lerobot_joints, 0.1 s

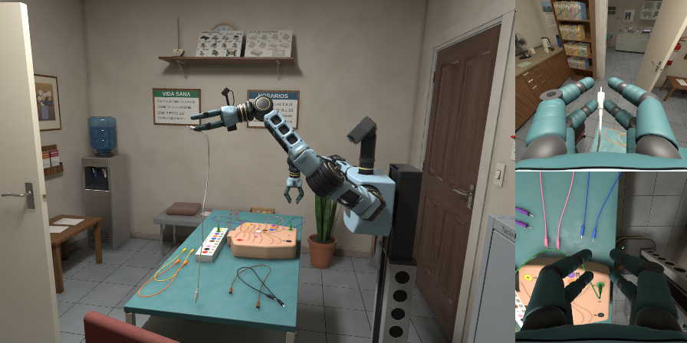R joints 116 81 -105 128 97 -100 -134, 365 -322 197, 0 -8 -100, -100 0 0, 23, tips 18 -20 131, 19 20 131, -19 20 131, -19 -19 131. L joints 124 45 -78 65 -124 67 -59, 662 397 638, 94 25 -22, 26 -97 0, 17, tips 19 17 131, 19 -17 131, -19 -11 130, -19 10 130. Torso joints 685. Base. Camera 300 1440 693, 15 -97 -19, -99 -16 2
{"right_j1.pos": 116.3, "right_j2.pos": 81.4, "right_j3.pos": -104.6, "right_j4.pos": 127.8, "right_j5.pos": 96.7, "right_j6.pos": -99.9, "right_j7.pos": -134.2, "right_grip.pos": 21, "right_thumb_x.pos": 18.4, "right_thumb_y.pos": -19.8, "right_thumb_z.pos": 130.8, "right_index_x.pos": 18.6, "right_index_y.pos": 19.5, "right_index_z.pos": 131.1, "right_middle_x.pos": -18.6, "right_middle_y.pos": 19.7, "right_middle_z.pos": 130.9, "right_ring_x.pos": -18.6, "right_ring_y.pos": -19.4, "right_ring_z.pos": 130.9, "left_j1.pos": 124.3, "left_j2.pos": 45.5, "left_j3.pos": -77.7, "left_j4.pos": 64.8, "left_j5.pos": -124.2, "left_j6.pos": 67.0, "left_j7.pos": -58.8, "left_grip.pos": 15, "left_thumb_x.pos": 18.6, "left_thumb_y.pos": 16.6, "left_thumb_z.pos": 130.7, "left_index_x.pos": 18.6, "left_index_y.pos": -16.9, "left_index_z.pos": 130.7, "left_middle_x.pos": -18.6, "left_middle_y.pos": -11.1, "left_middle_z.pos": 130.0, "left_ring_x.pos": -18.6, "left_ring_y.pos": 10.4, "left_ring_z.pos": 130.0, "t1.pos": 685.5, "forward.pos": 0.0, "left.pos": 0.0, "turn_left.pos": 0.0}

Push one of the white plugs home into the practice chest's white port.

{"right_j1.pos": 116.3, "right_j2.pos": 81.5, "right_j3.pos": -104.6, "right_j4.pos": 127.8, "right_j5.pos": 96.7, "right_j6.pos": -99.9, "right_j7.pos": -134.2, "right_grip.pos": 21, "right_thumb_x.pos": 18.4, "right_thumb_y.pos": -20.0, "right_thumb_z.pos": 130.8, "right_index_x.pos": 18.6, "right_index_y.pos": 19.9, "right_index_z.pos": 130.9, "right_middle_x.pos": -18.6, "right_middle_y.pos": 20.0, "right_middle_z.pos": 131.0, "right_ring_x.pos": -18.6, "right_ring_y.pos": -19.8, "right_ring_z.pos": 130.8, "left_j1.pos": 124.3, "left_j2.pos": 45.5, "left_j3.pos": -77.7, "left_j4.pos": 64.8, "left_j5.pos": -124.2, "left_j6.pos": 67.1, "left_j7.pos": -58.8, "left_grip.pos": 15, "left_thumb_x.pos": 18.6, "left_thumb_y.pos": 16.6, "left_thumb_z.pos": 130.7, "left_index_x.pos": 18.6, "left_index_y.pos": -16.9, "left_index_z.pos": 130.6, "left_middle_x.pos": -18.6, "left_middle_y.pos": 5.3, "left_middle_z.pos": 121.6, "left_ring_x.pos": -18.6, "left_ring_y.pos": -4.7, "left_ring_z.pos": 122.3, "t1.pos": 685.5, "forward.pos": 0.0, "left.pos": 0.0, "turn_left.pos": 0.0}
